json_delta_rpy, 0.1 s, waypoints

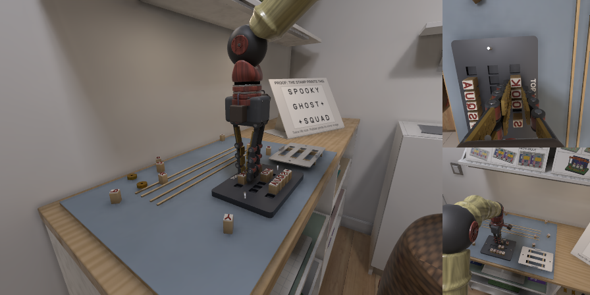R 442 248 50, -1 -1 -100, 93 38 -1, 18. Camera 68 533 261, 83 -47 -31, -50 -86 -3

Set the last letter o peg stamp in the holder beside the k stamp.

{"arm": {"position": {"x": -0.8, "y": -0.4, "z": -0.4}, "rotation": {"roll": -0.2, "pitch": -0.2, "yaw": -0.6}, "grip": 0.21}}
